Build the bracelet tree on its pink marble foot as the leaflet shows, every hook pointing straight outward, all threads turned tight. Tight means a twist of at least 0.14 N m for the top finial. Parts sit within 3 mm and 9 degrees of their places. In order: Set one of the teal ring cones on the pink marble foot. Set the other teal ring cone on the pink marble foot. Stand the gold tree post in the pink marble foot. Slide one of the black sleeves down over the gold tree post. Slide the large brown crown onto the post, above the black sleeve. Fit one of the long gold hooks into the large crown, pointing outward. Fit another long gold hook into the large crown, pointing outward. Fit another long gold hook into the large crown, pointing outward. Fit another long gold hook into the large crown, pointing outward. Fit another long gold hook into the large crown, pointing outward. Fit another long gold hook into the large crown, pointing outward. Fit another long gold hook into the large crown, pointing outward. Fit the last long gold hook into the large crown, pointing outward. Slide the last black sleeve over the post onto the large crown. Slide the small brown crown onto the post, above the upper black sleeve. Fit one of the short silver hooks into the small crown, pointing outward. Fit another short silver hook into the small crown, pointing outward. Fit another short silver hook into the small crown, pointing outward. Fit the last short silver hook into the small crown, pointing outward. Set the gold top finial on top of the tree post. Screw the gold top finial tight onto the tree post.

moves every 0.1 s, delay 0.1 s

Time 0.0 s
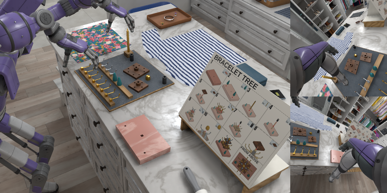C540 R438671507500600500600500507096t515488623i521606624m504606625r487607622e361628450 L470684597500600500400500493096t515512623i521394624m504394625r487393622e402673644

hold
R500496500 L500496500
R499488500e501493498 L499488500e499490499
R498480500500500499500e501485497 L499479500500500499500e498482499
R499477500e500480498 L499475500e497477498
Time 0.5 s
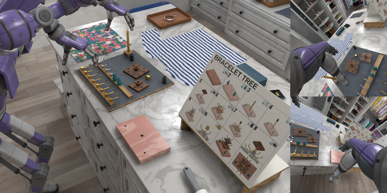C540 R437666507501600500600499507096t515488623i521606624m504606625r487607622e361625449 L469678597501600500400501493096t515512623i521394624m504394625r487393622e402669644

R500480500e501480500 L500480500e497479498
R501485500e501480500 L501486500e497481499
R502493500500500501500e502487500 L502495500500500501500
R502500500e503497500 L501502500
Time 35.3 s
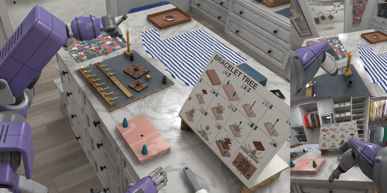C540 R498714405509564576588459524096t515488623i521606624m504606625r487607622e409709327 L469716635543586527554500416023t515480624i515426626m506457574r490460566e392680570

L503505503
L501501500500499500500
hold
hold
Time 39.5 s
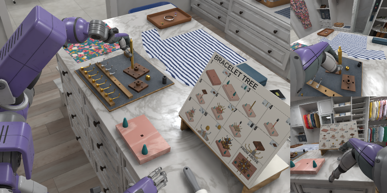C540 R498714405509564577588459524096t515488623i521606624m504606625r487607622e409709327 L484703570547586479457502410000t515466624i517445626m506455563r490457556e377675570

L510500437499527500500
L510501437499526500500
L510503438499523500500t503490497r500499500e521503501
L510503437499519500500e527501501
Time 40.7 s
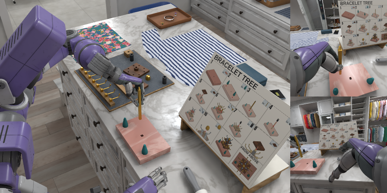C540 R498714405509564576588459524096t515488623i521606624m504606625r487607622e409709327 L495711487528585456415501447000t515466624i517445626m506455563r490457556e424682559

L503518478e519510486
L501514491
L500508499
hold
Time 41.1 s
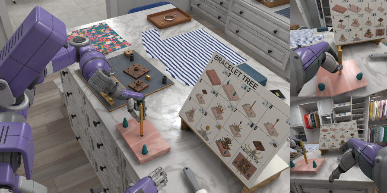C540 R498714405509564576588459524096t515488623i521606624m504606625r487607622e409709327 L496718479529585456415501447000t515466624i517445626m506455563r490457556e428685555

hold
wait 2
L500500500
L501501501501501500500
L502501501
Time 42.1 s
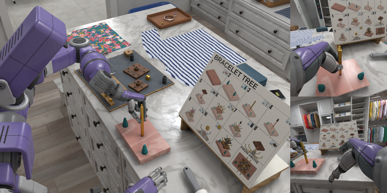C540 R498714405509564576588459524096t515488623i521606624m504606625r487607622e409709327 L496719480528586457415502448000t515466624i517445626m506455563r490457556e428686555

L500503500
L500503500
L500504500
L499505500
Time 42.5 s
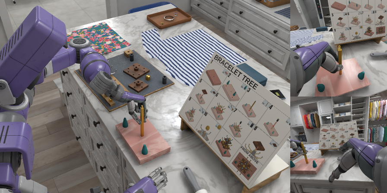C540 R498714405509564576588459524096t515488623i521606624m504606625r487607622e409709327 L496721480528586457415502448000t516466624i517445626m506455563r490457556e428687555

L499505500
L500504500
L500504500
L500504500
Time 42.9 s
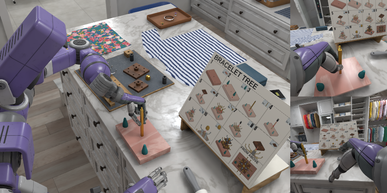C540 R498714405509564576588459524096t515488623i521606624m504606625r487607622e409709327 L496723480528586457415502448000t516466624i517445626m506455563r490457556e428688555

L500504500
L500504500
hold
hold
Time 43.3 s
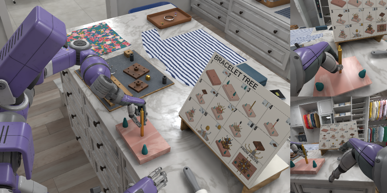C540 R498714405509564576588459524096t515488623i521606624m504606625r487607622e409709327 L496725480528586457415502448000t516466624i517445626m506455563r490457556e428689555

Lt502493498i501508497
Lt500498499i500503499
Lt500501500i500499500
Lt500501500i500499500
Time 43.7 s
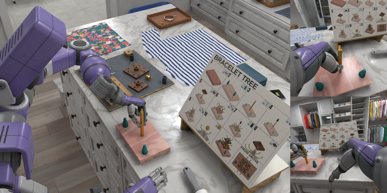C540 R498714405509564576588459524096t515488623i521606624m504606625r487607622e409709327 L496725480528586457415502448002t516467624i516445626m506455563r490457556e428689555

Lt500501500i500498500
Lt500502500i500498500
Lt500506500i499493500m500500502r500501501
Lt500511501i499486500m500501505r500502505
Lt500511501i499486500m500501504r500503507
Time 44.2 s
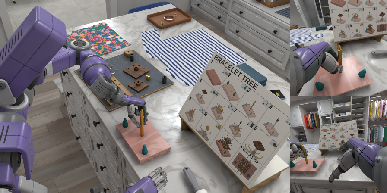C540 R498714405509564576588459524096t515488623i521606624m504606625r487607622e409709327 L496725480528586457415502448009t516471624i516439626m506456565r490457557e428689555

Lt499506500m500502505r500502506
Lt500501500m500502504r500501505
Lm500500505
hold
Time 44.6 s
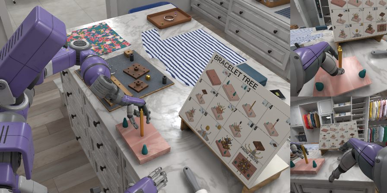C540 R498714405509564576588459524096t515488623i521606624m504606625r487607622e409709327 L496725480528586457415502448021t515479624i515427626m506458571r490460565e428689555

L500499500
L500496500m500499501
L500490500
L500482500
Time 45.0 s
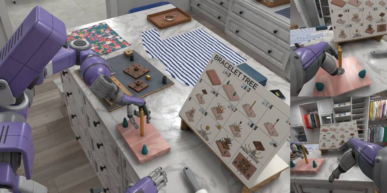C540 R498714405509564576588459524096t515488623i521606624m504606625r487607622e409709327 L496723480528586457415502448022t515479625i515427626m506457574r490460566e428688555

L500468500e503482501
L500453500e504474500
L500445501e504472499
L501444506e501473500
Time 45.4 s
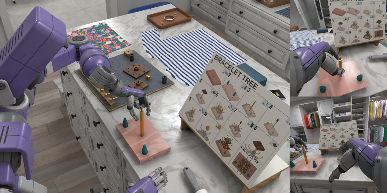C540 R498714405509564577588459524096t515488623i521606624m504606625r487607622e409709327 L496707480528586457415502448022t515479625i515427626m506456574r490460566e429678555

L506467526e485487511
L511493547e469500520
L513508559500500500500e463506521
L513514559501500501500e465507518
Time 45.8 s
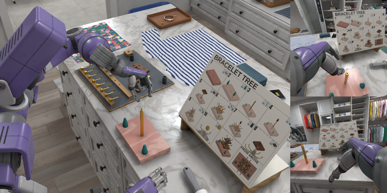C540 R498714405509564577588459524096t515488623i521606624m504606625r487607622e409709327 L500696494528586457415502448022t515479625i515427626m506456574r490460566e419676562

L513517558e469507514
L513518556e474506510
L512519557
L512519557501499500500
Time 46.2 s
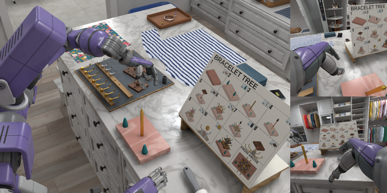C540 R498714405509564577588459524096t515488623i521606624m504606625r487607622e409709327 L506705523527587458414501448022t515479625i515427626m506456574r490460566e407679567

L513520556501499501500
L514520556501500501500
L514522557
L513522555501500500500
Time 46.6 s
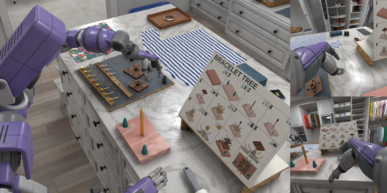C540 R498714405509564577588459524096t515488623i521606624m504606625r487607622e409709327 L512713544525587458414500448022t515479625i515427626m506456574r490460566e405681567

L513524556501499501500e510503497
L514525554e516506494
L514523548e521508492
L512523541502500500500e522509490
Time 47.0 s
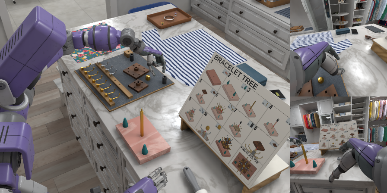C540 R498714405509564576588459524096t515488623i521606624m504606625r487607622e409709327 L518723568525588459415499448022t515479625i515427626m506456574r490460566e411684565

L509519529
L506514514
L504508505
hold
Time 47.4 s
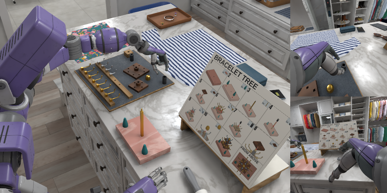C540 R498714405509564576588459524096t515488623i521606624m504606625r487607622e409709327 L521731578525588460415500448022t515479625i515427626m506456574r490460566e418687561

hold
hold
hold
L501504498
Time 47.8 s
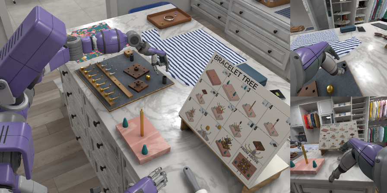C540 R498714405509564576588459524096t515488623i521606624m504606625r487607622e409709327 L522731578525588460415500448022t515479625i515427626m506456574r490460566e418687561

L503509495
L504514493
L504515493
L503513494
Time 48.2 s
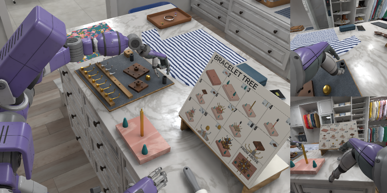C540 R498714405509564576588459524096t515488623i521606624m504606625r487607622e409709327 L523736576525588460415500448022t515479625i515427626m506456574r490460566e419689561

L503508496
hold
hold
hold
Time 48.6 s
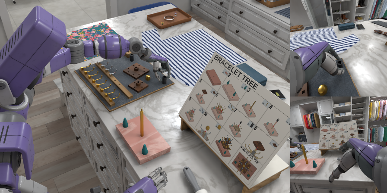C540 R498714405509564576588459524096t515488623i521606624m504606625r487607622e409709327 L524738575525588460415500448022t515479625i515427626m506456574r490460566e419690560

L500500500
Lt500497500i500504500
Lt500494500i500506500
Li500506500
Lt500495500i500506500
Lt500495500i500506500
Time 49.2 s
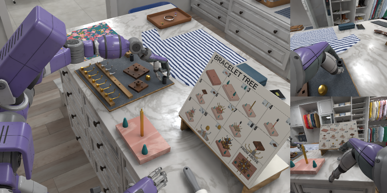C540 R498714405509564576588459524096t515488623i521606624m504606625r487607622e409709327 L524738575525588460415500448013t516473625i516433626m506456574r490460566e419690560

Lt499495500i500506500
Lt499498500
Lt500493498i501509497
Lt501485495i502515494m500500497r500500497
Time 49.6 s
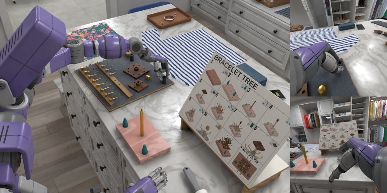C540 R498714405509564576588459524096t515488623i521606624m504606625r487607622e409709327 L524738575525588460415500448009t515471625i515437626m506456574r490460566e419690560

Lt502479493i503520492
L500498500m500500497r500500497
L499488497500502500500m500500497r500500497
L498476492500504500500m500500497
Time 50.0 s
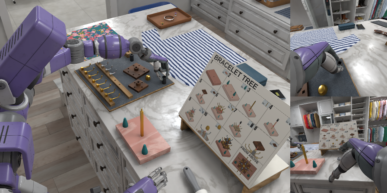C540 R498714405509564576588459524096t515488623i521606624m504606625r487607622e409709327 L524737574525588460415500448007t515470624i515439625m506456571r490460562e419689560

L494464478500508500500m500500497r500500497
L491458464500512500500
L489460455500515500500m500500497r500499497
L488463450500517500500e492486505
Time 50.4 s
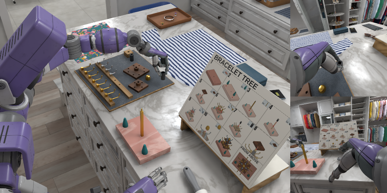C540 R498714405509564577588459524096t515488623i521606624m504606625r487607622e409709327 L520722563519589458408501460007t515470624i515439625m507456567r490460559e414684563

L487466448500519500500t503479493m500500497r500499498
L486468446499520500500
L486470445499521501500m500499498r500499499
L486473444499521501500
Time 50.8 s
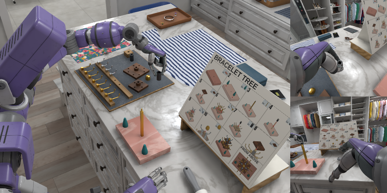C540 R498714405509564577588459524096t515488623i521606624m504606625r487607622e409709327 L514707540507589454401501487007t515469624i515439625m507456564r490459556e414680564

L487474442499521500500
L486475441500521500500e516491493
L485478442500520501500e516490492
L485480440499520501500
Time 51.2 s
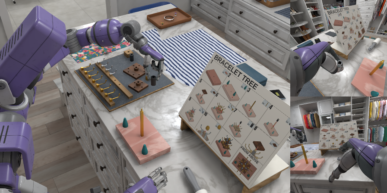C540 R498714405509564576588459524096t515488623i521606624m504606625r487607622e409709327 L507696516492589455402501518008t515469624i515439625m507455563r490458556e420677561

L485483439499518500500
L485486440500516500500
L485495444500514500500
L488505453499511500500e517500488
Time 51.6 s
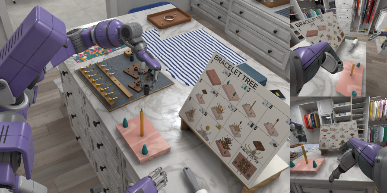C540 R498714405509564576588459524096t515488623i521606624m504606625r487607622e409709327 L499689489481589459410500543008t515469624i515439625m507455563r490458556e429676555

L493512472499507500500e508503494
L497514490e503505498
L500510498499501500500e500504500
Le500502500
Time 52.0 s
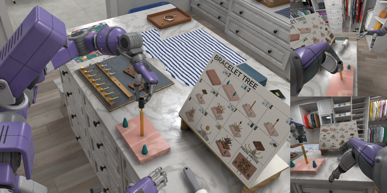C540 R498714405509564576588459524096t515488623i521606624m504606625r487607622e409709327 L496694479477589460414500551008t515469624i515439625m507455563r490458556e431677554

hold
hold
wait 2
L500501501501497501500
L501502502502494502500
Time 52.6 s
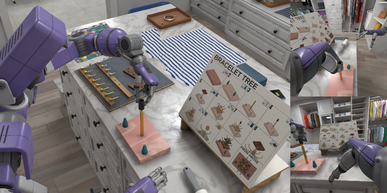C540 R498714405509564576588459524096t515488623i521606624m504606625r487607622e409709327 L497695479477588459414501550008t515469624i515439625m507455563r490458556e431677554

L501503501502495501500
L500504500
L500504500
L500504500
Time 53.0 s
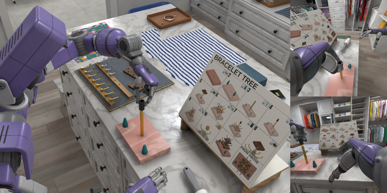C540 R498714405509564577588459524096t515488623i521606624m504606625r487607622e409709327 L497696479478589460411498545008t515469624i515439625m507455563r490458556e430677554

L500505500
L500505500
L500504500
L500504500
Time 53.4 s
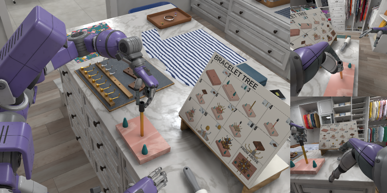C540 R498714405509564577588459524096t515488623i521606624m504606625r487607622e409709327 L497698479478589460411498546008t515469624i515439625m507455563r490458556e430678554

L500505500
L500505500
hold
hold
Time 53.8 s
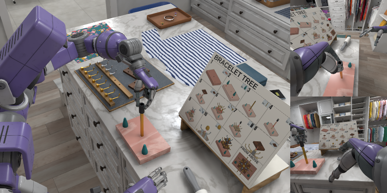C540 R498714405509564576588459524096t515488623i521606624m504606625r487607622e409709327 L497700479478589460411498546008t515469624i515439625m507455563r490458556e430679555

hold
L500507500
L500515500500501500500
L500525501
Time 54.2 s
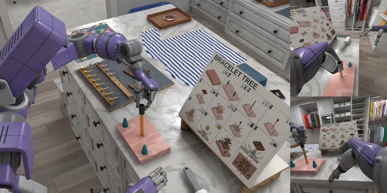C540 R498714405509564576588459524096t515488623i521606624m504606625r487607622e409709327 L497703479478589460411498546008t515469624i515439625m507455563r490458556e429680555

L500531501
L500533500500501500500
L500534499e498511500
L501534500
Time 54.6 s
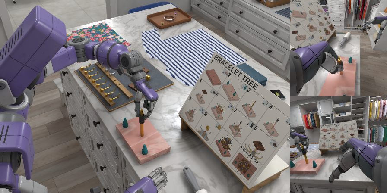C540 R498714405509564576588459524096t515488623i521606624m504606625r487607622e409709327 L497718479477589461412498547008t515469624i515439625m507455563r490458556e428686555

L500533500500501500500
L500530500
L500525500
L500517500
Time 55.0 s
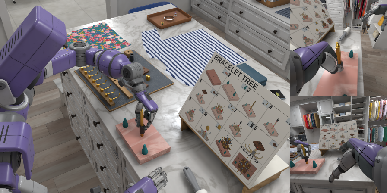C540 R498714405509564576588459524096t515488623i521606624m504606625r487607622e409709327 L497731479477589461412498548008t515469624i515439625m507455563r490458556e427692555

L500510500
hold
hold
hold
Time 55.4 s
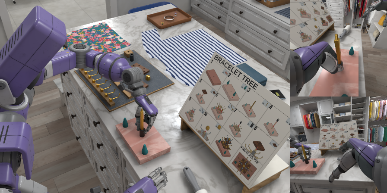C540 R498714405509564576588459524096t515488623i521606624m504606625r487607622e409709327 L497733479477589461412498548008t515469624i515439625m507455563r490458556e427693555

Lt502484495i502514496r500499500
Lt501495499i501505499
Lt500501500i500500499r500501500
L500501500t500502500i500499500r500501500
Lt500502500i500499500
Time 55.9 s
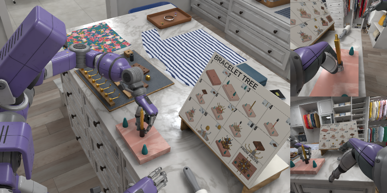C540 R498714405509564576588459524096t515488623i521606624m504606625r487607622e409709327 L497733479477589461412498548010t515471625i515437625m507455563r490458556e427693555

Lt500502500i500498500
Lt500505500i500495500m500500502r500500502
Lt500508500i500491500m500499504r500501505
Lt500506500m500501506r500502506
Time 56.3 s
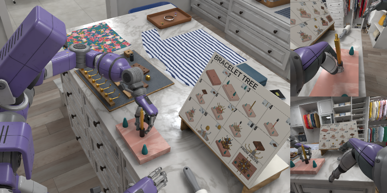C540 R498714405509564577588459524096t515488623i521606624m504606625r487607622e409709327 L497733480477589461412498548016t515475625i515433625m507455564r490458557e427693555

Lm499500506r500501506
Li500498500m499501505r500500505
Lm500501504r500500503
Lm500500502
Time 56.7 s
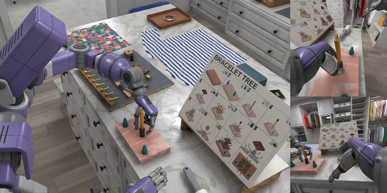C540 R498714405509564576588459524096t515488623i521606624m504606625r487607622e409709327 L497733479477589461412498548024t515480625i515427626m506456572r490460565e427693555

L501499501m500500502r500500501
L501497503
L503493508
L505489515500498500500
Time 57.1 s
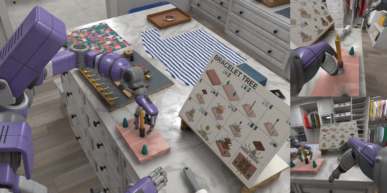C540 R498714405509564577588459524096t515488623i521606624m504606625r487607622e409709327 L497732480477589461412498548024t515480625i515426626m506456574r490460566e427692555

L504486530500494500500
L501484546500490500500e477487517
L497484557500486500500
L494487562500483500500
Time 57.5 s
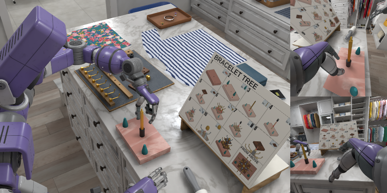C540 R498714405509564577588459524096t515488623i521606624m504606625r487607622e409709327 L499726496481589458407498538024t515480625i515426626m506456574r490460566e418688561

L491491561500482500500
L490493564501480500500
L489495562501480500500
L488496563501479500500
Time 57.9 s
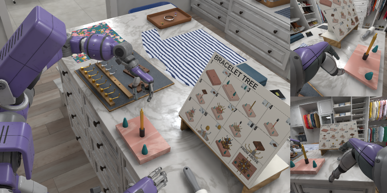C540 R498714405509564577588459524096t515488623i521606624m504606625r487607622e409709327 L496722523494589455401499510024t515480625i515426626m506456574r490460566e400684568

L488498561501478499500
L488499562501478499500
L487500561501479500500
L487500563501478500500
